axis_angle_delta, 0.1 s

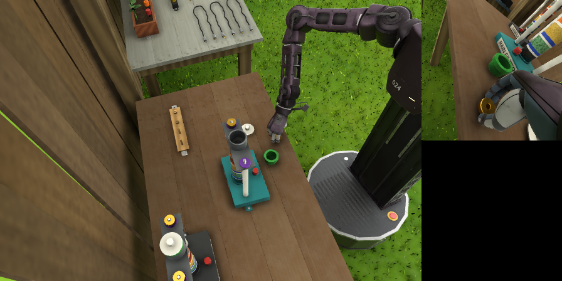R 391 -216 15, 0 0 -100, 81 58 0, 25, tips 13 19 105, 19 57 105, 5 57 105, -8 34 55, -18 33 50. Base. Camera 826 369 1099, -13 -54 -83, -91 39 -10

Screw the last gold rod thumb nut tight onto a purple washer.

position: 0.1 0.1 0.8; rotation: 0.12 0.06 0.99 0.3; gripper: 0.9; thumb: 0.1 0.9 -0.2; index: 0.0 -0.4 -0.1; middle: 0.0 -0.5 -0.2; ring: 0.0 0.0 -0.3; little: 0.1 0.0 -0.2
base: 0.0 0.0 0.0
